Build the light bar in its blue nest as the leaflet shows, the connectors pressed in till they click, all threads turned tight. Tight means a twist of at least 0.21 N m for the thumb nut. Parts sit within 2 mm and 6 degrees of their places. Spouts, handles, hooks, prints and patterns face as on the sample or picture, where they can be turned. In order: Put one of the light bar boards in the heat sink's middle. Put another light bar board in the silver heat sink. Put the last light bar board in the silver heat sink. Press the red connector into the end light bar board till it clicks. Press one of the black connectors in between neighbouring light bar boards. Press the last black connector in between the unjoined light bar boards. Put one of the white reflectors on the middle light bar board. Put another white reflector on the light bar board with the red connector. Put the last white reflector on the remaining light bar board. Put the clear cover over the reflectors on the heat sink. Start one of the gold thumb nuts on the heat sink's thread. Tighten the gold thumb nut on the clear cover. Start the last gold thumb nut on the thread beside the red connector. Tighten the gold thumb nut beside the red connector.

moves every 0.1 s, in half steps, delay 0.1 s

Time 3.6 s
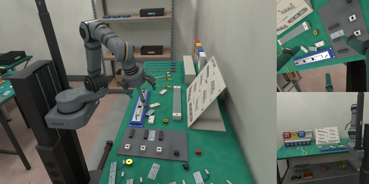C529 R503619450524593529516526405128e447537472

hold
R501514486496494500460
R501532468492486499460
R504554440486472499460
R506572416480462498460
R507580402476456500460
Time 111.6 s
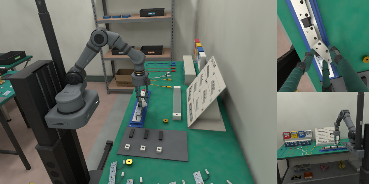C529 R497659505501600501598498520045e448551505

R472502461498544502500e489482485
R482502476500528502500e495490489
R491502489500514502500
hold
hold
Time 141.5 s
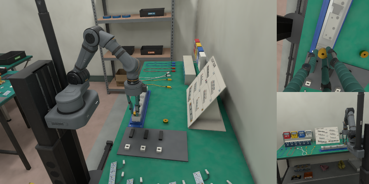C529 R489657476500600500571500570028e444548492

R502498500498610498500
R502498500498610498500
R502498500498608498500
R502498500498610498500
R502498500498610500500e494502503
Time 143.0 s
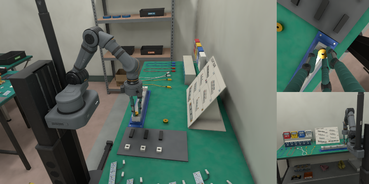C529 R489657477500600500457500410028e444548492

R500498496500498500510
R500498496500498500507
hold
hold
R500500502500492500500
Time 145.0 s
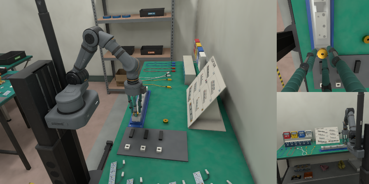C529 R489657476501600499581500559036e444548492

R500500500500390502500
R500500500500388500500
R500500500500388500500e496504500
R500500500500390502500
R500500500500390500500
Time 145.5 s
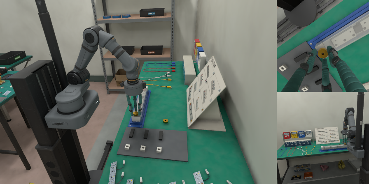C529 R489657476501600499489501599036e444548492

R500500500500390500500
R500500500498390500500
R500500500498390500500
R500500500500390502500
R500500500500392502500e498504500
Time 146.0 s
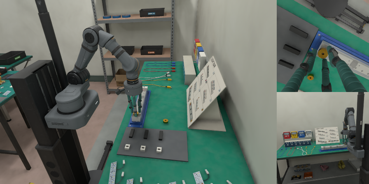C529 R489657477501600499408502540036e444547493

R500500500500390502500
R498500500500390500500
R500500498500398500500
R502500500500436500500
R500500500500478500500
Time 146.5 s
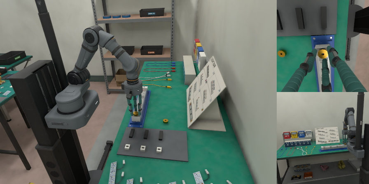C529 R489657476501600500418500443036e444547492

hold
R500500500498500500491
hold
hold
hold
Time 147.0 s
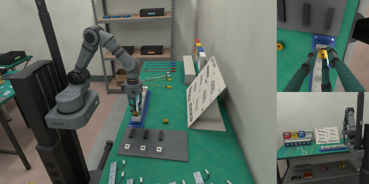C529 R489657476501600499424500435030e444547493

hold
R502500500502500500496
hold
hold
R502500500500544500490
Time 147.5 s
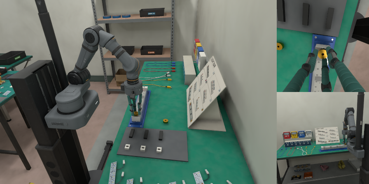C529 R489657476500600499424500435029e445547492

R502500500500588498500
R502500500500604498500e496506500
R502500500500604498500
R502500500500604498500
R502500500500604498500
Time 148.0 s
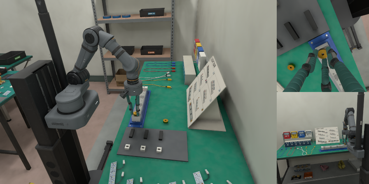C529 R489657476500600499400501501028e444548493

R502500500500604498500
R502500500500604498500
R502500498500602498500
R502500498500602498500e494504499
R502498498500604498500
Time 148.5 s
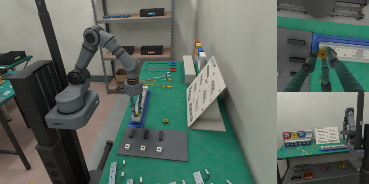C529 R489657477500600499454500589028e445548492

R502498498500604498500
R502498498500602498500
R502498498498602498500
R500498498498602498500
R500498498498604498500
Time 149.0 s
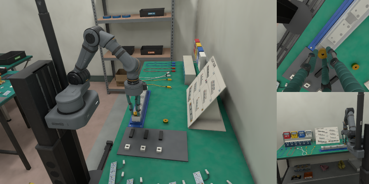C529 R489657477500600500539500592028e445548492

R500498498498604498500e492504501
R500498498498602498500
R500498498498602498500
R500498498498604498500
R500498498498604500500
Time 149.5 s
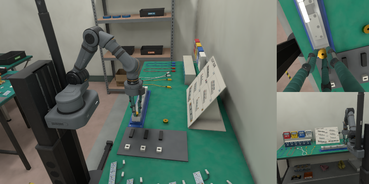C529 R489657477500600500598500519028e444548492

R500498500498602500500
R500498500498604498500
R500498500498604500500e492504503
R500498500498602500500
R500498500498602498500
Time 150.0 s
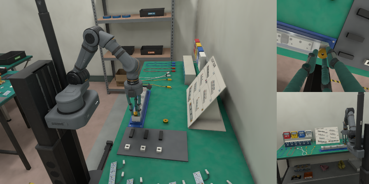C529 R489657476500600500570500428028e444548492

R500498500500604500500
R500498500500598500500
R500498500498560500500
R500498500498522500500
hold
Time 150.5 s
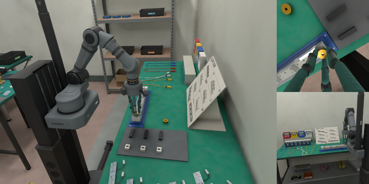C529 R489657476500600500493500400028e444548492

hold
R500498500500500500510
R500498500500500500507
hold
hold
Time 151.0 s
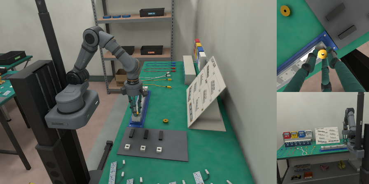C529 R489657476501600500492500400035e444548492

R500500500500492500500
R500500500500456500500
R500500502500416500500
R500500502498396500500e498506502
R500500500498394500500
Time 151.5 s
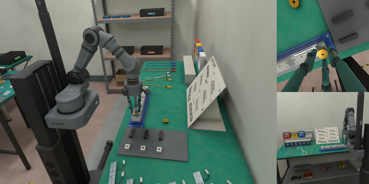C529 R489657476501600500525500403036e444548492

R498500500500392500500
R500500500500394500500
R502500498500394502500
R500500500500394502500
R500500500500394500500e496504500
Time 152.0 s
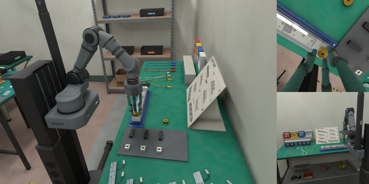C529 R489657476501600499595499470036e444548492

R500500500500392500500
R500500500500394500500
R500500500500394500500
R500500500500394502500
R500500500500392502500
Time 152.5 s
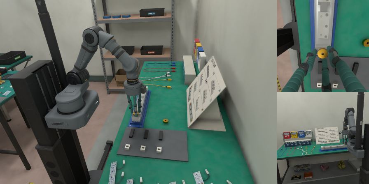C529 R489657476501600499576500565036e444548492

R500500500500392500500e496502500
R500500500500394500500
R498500500500394500500
R500500500500392500500
R502500500498394502500
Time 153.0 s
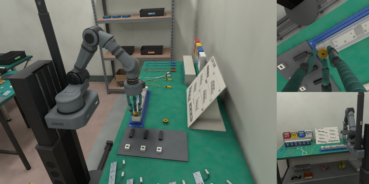C529 R489657477501600500485501599036e444547492

R500500500498394502500
R500500500500394502500e498504500
R500500500500392500500
R498500500500392500500
R500500500500394500500
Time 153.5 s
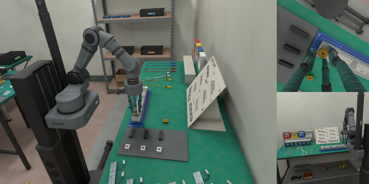C529 R489657477501600499408501539036e444548492

R502500500500394502500
R500500500500394502500
R500500500500392500500e498502500
R500500498498400500500
R498500500498440500500
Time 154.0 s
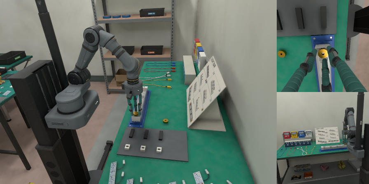C529 R489657476501600500424500435036e444547492

R500500500500480500500
hold
R500500500500500500491
hold
hold
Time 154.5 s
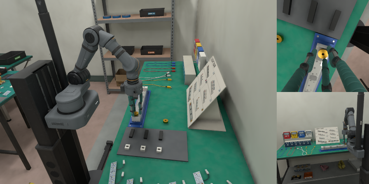C529 R489657476501600499437500423035e444547492

hold
hold
R500500500500500500496
hold
hold
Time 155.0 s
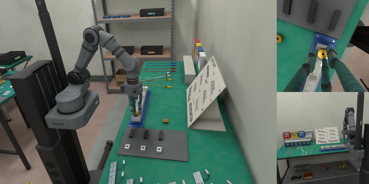C529 R489657476501600499437500423029e444547493

R500500500500544500490
R500500500500590500500
R500500500502608500500
R500500500502610498500
R502500500500612498500
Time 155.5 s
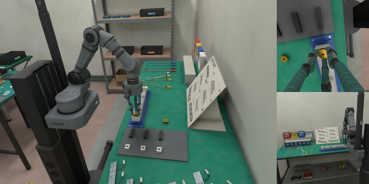C529 R489657476500600499404500473029e445547493

R502500500500614498500
R504500500502616498500
R504500500502618498500
R504500498500618498500
R502500496500614498500e494504499
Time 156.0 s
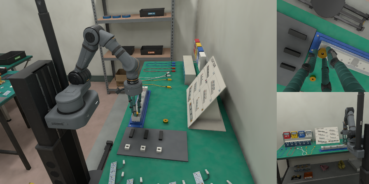C529 R489657477501600499430501572029e445546493

R500500500502576498500
R504500500500536498500
hold
hold
R502500498500506500511
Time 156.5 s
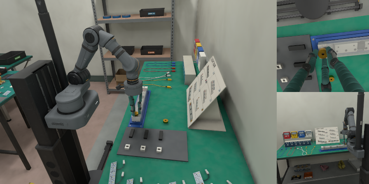C529 R489657477500600499456501590028e444547493

hold
hold
hold
hold
hold
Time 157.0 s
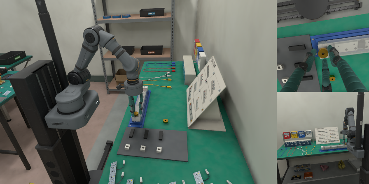C529 R489657476500600499458501591040e445547492

R500500500
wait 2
R504486500500498500503
R510472499500494500500
R530476499500480500500
R554488499500464500500
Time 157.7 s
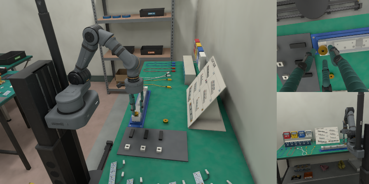C529 R491653476501600499455501589043e444546493

R579496496500450500500
R597502495500440500500
R603516496500436500500
R603532496500434500500
R597552495500438498500e586558484
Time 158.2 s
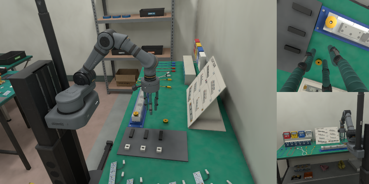C529 R514655475500600499416500555043e462552490

R591566495500442498500e584564484
R565556496500458498500e561552488
R542538498500474496500
R518518500500488496500
hold
